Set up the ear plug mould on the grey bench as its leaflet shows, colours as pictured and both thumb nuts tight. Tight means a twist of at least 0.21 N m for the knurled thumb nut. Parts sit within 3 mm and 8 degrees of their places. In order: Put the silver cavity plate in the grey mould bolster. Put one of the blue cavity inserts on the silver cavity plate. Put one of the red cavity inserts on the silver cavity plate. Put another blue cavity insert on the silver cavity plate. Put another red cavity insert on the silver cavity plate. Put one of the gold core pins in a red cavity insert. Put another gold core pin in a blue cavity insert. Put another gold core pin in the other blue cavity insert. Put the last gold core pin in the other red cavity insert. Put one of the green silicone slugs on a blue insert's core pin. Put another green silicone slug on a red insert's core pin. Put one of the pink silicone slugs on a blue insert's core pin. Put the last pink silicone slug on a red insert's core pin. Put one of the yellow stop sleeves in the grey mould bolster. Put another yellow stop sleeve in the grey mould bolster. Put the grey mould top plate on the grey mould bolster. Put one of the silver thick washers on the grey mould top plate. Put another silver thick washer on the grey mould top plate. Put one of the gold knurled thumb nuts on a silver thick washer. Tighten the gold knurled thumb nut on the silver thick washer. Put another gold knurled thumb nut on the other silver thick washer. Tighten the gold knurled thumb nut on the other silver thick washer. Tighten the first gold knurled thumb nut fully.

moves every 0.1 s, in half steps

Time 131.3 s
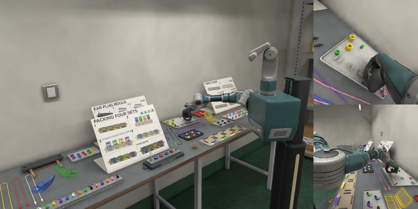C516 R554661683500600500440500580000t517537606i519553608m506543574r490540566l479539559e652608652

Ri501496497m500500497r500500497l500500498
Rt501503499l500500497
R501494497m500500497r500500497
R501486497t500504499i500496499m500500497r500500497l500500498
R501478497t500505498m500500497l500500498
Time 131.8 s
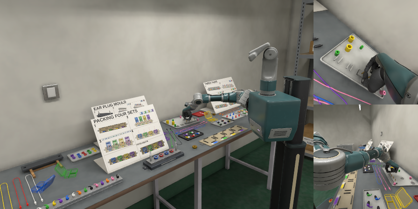C516 R554660683500600500440500580000t518538606i519551607m506543570r491540562l479540556e653608652

R503470496t500506497i501495498m500500497r500500497l500501498
R503462496t501507497i501494497m500500497l500501498
R501452497m500500497r499500497l500501498e497504499
R502458499t501507496m500500497r499501498l500501498
R502476499m500500497r500501498l500501498
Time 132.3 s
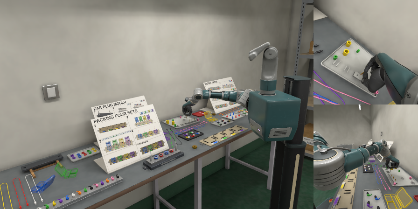C516 R554650683500600500440500580000t518538607i519551608m506544565r490540558l478541552e653608652

R501494497
Rm500501498r500501499
hold
hold
R502498499m500501500r500501499
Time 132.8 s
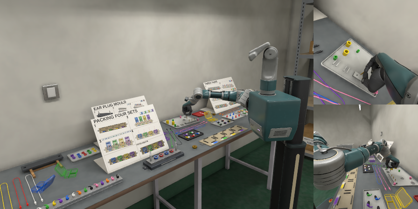C516 R554650683500600500440500580000t518538606i519551608m506545563r490541557l478542551e652608652

hold
hold
hold
R501472497
R504442494
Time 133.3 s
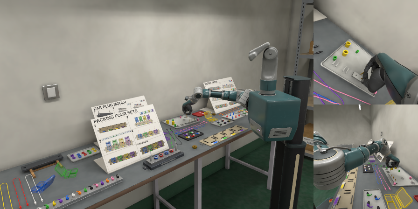C516 R554647683500600500440500580000t518538606i519551608m506545563r490542556l478542551e652608652

R515418477
R530420456e509510496
R533446423e516516492
R522476395e511510495
R497496381e493494504
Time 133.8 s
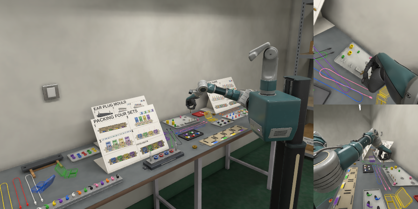C516 R560633666500600501440499580000t518538606i519551608m506545563r490542556l478542551e655610651

R473500379e467480514
R458500380e441466520
R452500381
R453498383
R453498383
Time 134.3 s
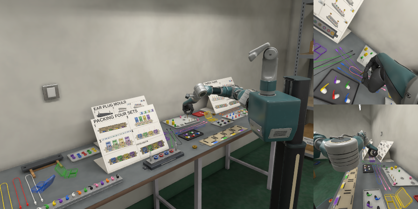C516 R549634636500600501440500580000t518538606i519551608m506545563r490542556l478542551e640600656

R454498384
R454498384
R454498384e378428480
R454496385e377428467
R454496385e377432454
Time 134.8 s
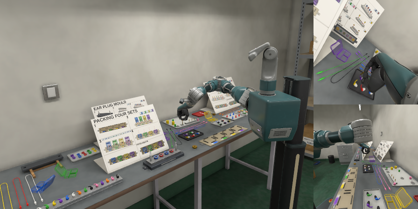C516 R537634607500600500440500580000t518538606i519551608m506545563r490542556l478542551e609581652

R456498384e380444443
R456496384e383454431
R454496384e389462421
R454496384e397470415
R454498385e407474408
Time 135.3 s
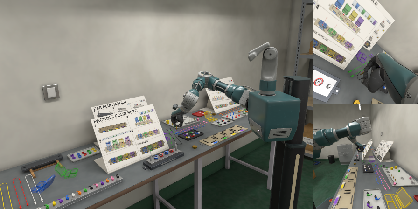C516 R526634578501600500440500580000t518538606i519551608m506545563r490542556l478542551e579569633

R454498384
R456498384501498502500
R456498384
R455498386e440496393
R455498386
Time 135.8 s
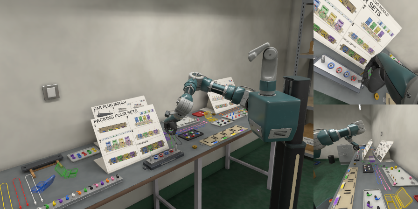C516 R514634549500600501439500579000t518538606i519551608m506545563r490542556l478542551e560567606

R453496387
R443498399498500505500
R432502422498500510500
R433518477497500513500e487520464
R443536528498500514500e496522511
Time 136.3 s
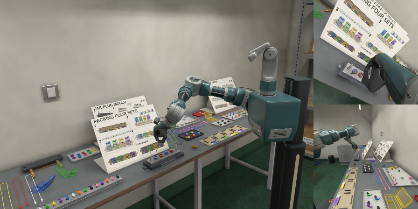C516 R498636531495600500439497579000t518540605i519550608m506545563r490542556l478542551e552570584

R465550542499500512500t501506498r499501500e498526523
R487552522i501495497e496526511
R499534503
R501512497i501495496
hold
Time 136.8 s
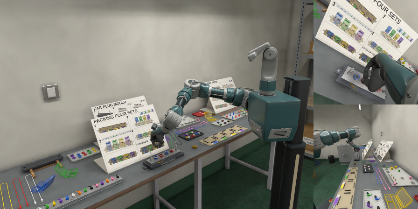C516 R495645535491600500439495579000t518540606i519550608m506545563r490543556l478542551e551574587

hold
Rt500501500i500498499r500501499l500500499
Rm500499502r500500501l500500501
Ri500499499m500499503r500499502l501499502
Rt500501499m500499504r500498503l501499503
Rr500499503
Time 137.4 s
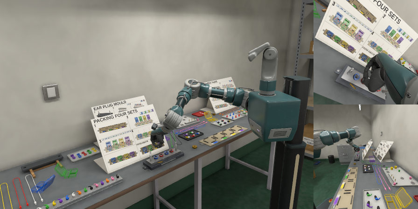C516 R495645535491600500439495579000t517540606i519551608m506544566r490542558l478541553e551574587

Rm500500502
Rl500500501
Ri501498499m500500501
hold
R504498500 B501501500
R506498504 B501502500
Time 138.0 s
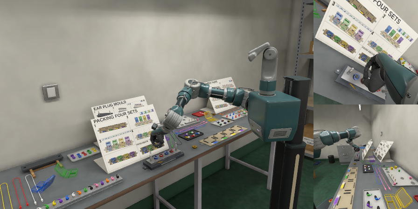C516 R495644536491600499439495579000t517540606i520551608m506544568r490542560l478540555e551574587

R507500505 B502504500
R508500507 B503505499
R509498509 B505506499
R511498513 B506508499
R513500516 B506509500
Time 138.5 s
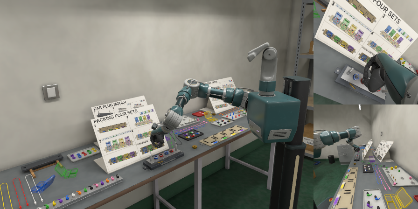C516 R495645536491600499440495580000t517540606i520551608m506544568r490542560l478540555e550574588

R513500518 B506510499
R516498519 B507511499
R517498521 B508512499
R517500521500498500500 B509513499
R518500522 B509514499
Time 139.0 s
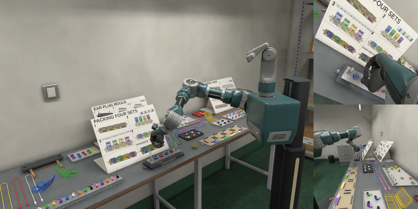C516 R495645536491600499439495579000t517540606i520551608m506544568r490542560l478540555e549573588

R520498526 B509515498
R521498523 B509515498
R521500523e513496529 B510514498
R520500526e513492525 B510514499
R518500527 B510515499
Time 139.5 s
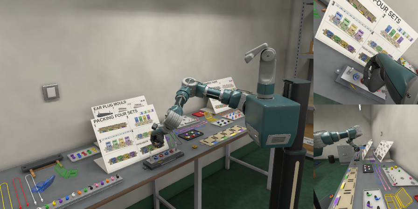C516 R495645536491600499440495579000t517540606i520551608m506544568r490542560l478540555e548572588

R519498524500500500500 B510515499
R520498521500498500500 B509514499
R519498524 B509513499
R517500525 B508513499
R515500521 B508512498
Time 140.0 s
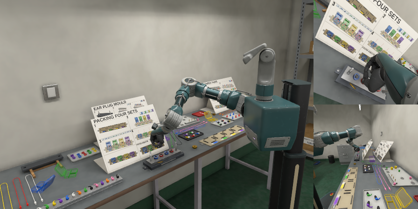C516 R495645536491600499439495579000t517540606i520551608m506544568r490542560l478540555e547572588

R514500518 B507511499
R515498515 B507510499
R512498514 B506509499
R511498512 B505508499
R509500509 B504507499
